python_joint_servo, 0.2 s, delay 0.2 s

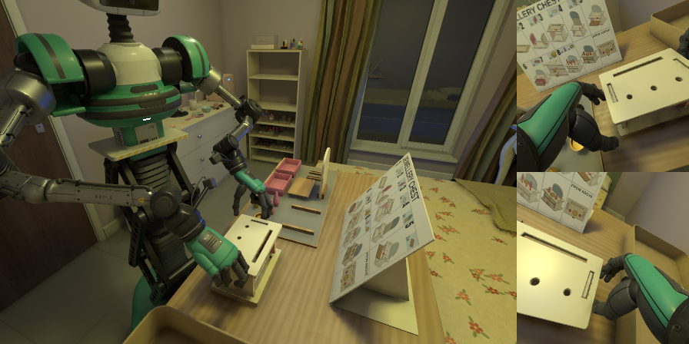R joints 56 45 -76 91 46 -47 50, 537 -141 110, -6 16 -99, 99 13 -4, 42, tips 16 19 124, 24 75 124, 6 76 125, -10 40 66, -22 39 60. L joints 36 39 -69 114 9 -73 98, 438 54 110, 10 -30 -95, -94 -34 1, 71, tips 15 -3 124, 26 -89 125, 6 -90 125, -10 -40 66, -22 -39 59. Torso joints 398. Base. Camera 840 -406 575, -55 69 -46, 78 62 -1
right.servo_j([0.970, 0.789, -1.326, 1.591, 0.802, -0.827, 0.874])
right.gripper.move(0.042)
right.move_thumb(0.016, 0.019, 0.124)
right.move_index(0.024, 0.075, 0.124)
right.move_middle(0.006, 0.076, 0.125)
right.move_ring(-0.010, 0.040, 0.066)
right.move_little(-0.022, 0.039, 0.060)
left.servo_j([0.630, 0.683, -1.203, 1.983, 0.164, -1.273, 1.710])
left.gripper.move(0.071)
left.move_thumb(0.015, -0.003, 0.124)
left.move_index(0.026, -0.089, 0.125)
left.move_middle(0.006, -0.090, 0.125)
left.move_ring(-0.010, -0.040, 0.066)
left.move_little(-0.022, -0.039, 0.059)
torso.move(0.398)
base.move(0.000, 0.000, 0.000)

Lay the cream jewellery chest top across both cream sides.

right.servo_j([0.978, 0.808, -1.317, 1.585, 0.835, -0.823, 0.839])
right.gripper.move(0.047)
right.move_thumb(0.025, 0.016, 0.124)
right.move_index(0.026, 0.077, 0.125)
right.move_ring(-0.010, 0.040, 0.067)
right.move_little(-0.021, 0.039, 0.060)
left.servo_j([0.632, 0.722, -1.183, 2.021, 0.193, -1.277, 1.693])
left.gripper.move(0.073)
left.move_index(0.030, -0.091, 0.125)
left.move_ring(-0.010, -0.040, 0.067)
left.move_little(-0.021, -0.039, 0.059)
